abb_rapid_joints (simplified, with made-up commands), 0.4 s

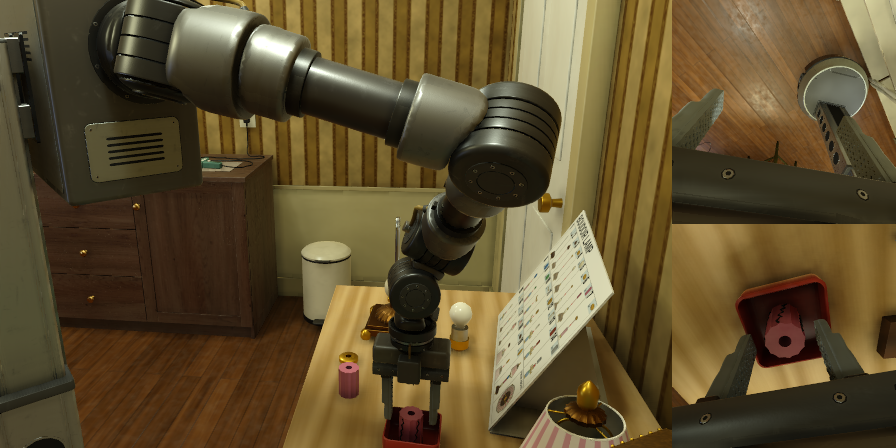R joints 72 51 -125 109 -45 -26 -80, 357 -364 818, 0 -1 -100, 65 -76 1, 57. L joints 1 133 2 127 -63 35 136, 332 477 1273, 0 0 -100, 0 -100 0, 110. Torso joints 871. Base. Camera -174 -912 1364, 56 77 -31, 81 -59 -1
T_ROB_R: MoveAbsJ [71.8,50.7,-124.9,108.7,-45.4,-25.7,-79.5], v10, fine, tool0;
T_ROB_R: g_MoveTo 57.1;
T_ROB_L: MoveAbsJ [1.1,132.6,2.5,127.3,-63.3,34.7,136.3], v10, fine, tool0;
T_ROB_L: g_MoveTo 110.0;
Set_torso [870.6];
Set_base [0.0,0.0,0.0];

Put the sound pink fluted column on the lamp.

T_ROB_R: MoveAbsJ [77.1,50.6,-123.5,116.3,-53.0,-25.9,-71.2], v150, fine, tool0;
T_ROB_L: MoveAbsJ [1.1,132.5,2.4,127.2,-63.3,34.7,136.1], v10, fine, tool0;
